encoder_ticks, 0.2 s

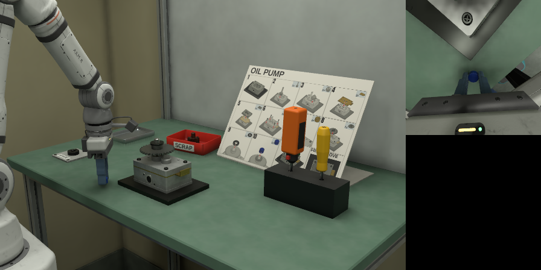R joints -18 11 134 0 36 58, 400 110 22, 0 0 -100, -65 -76 0, 23. Torso joints 448. Camera -182 -963 491, 63 72 -29, 75 -66 -2
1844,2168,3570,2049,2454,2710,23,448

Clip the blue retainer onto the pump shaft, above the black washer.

1869,2136,3536,2049,2520,2685,0,448
